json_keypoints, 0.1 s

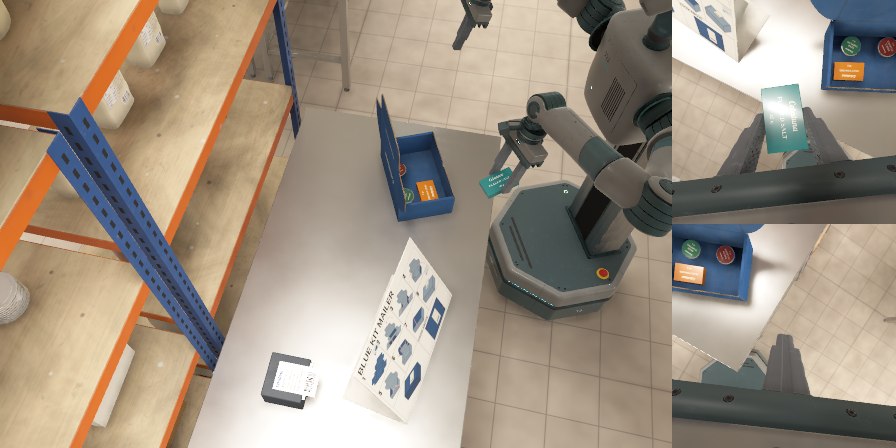R 496 -268 323, 26 0 -97, 0 -100 0, 0. L 514 230 300, 26 7 -96, 19 -98 -2, 53. Base. Camera 1044 1074 1626, -5 -51 -86, -98 17 -5
{"right": {"points": [465.3, -268.2, 439.4, 496.3, -258.4, 323.5, 496.3, -278.4, 323.5]}, "left": {"points": [483.2, 221.4, 415.5, 521.4, 194.3, 299.2, 507.5, 266.0, 300.9]}, "base": [0.0, 0.0, 0.000]}

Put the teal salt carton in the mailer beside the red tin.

{"right": {"points": [466.6, -271.0, 438.0, 497.6, -260.9, 322.1, 497.6, -280.9, 322.1]}, "left": {"points": [510.9, 142.4, 378.5, 556.8, 136.4, 263.4, 527.7, 192.2, 266.2]}, "base": [0.1, -0.2, 0.000]}
